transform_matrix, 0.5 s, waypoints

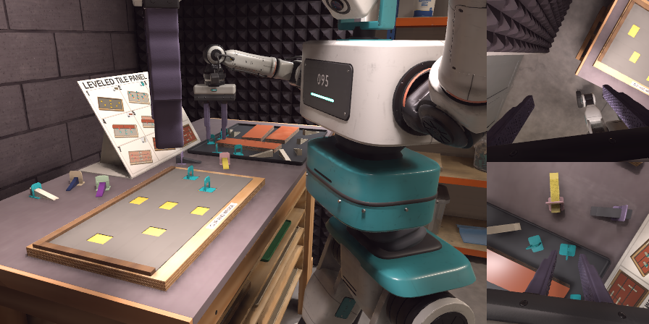R 260 -549 968, 0 0 -100, 95 -32 0, 40. L 458 268 1193, 0 0 -100, 0 -100 0, 128. Base. Camera 475 686 1277, -23 -92 -31, -97 24 -1
right matrix: 0.317 0.948 0.002 0.260 0.948 -0.317 0.001 -0.549 0.002 0.001 -1.000 0.968; gripper: 0.040
left matrix: 1.000 0.002 0.001 0.458 0.002 -1.000 0.000 0.268 0.001 0.000 -1.000 1.193; gripper: 0.128
base: 0.000 0.000 0.000

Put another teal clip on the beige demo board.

right matrix: 0.325 0.946 0.002 0.260 0.946 -0.325 0.001 -0.549 0.002 0.001 -1.000 0.939; gripper: 0.024
left matrix: 1.000 0.002 0.001 0.458 0.002 -1.000 0.000 0.267 0.001 0.000 -1.000 1.193
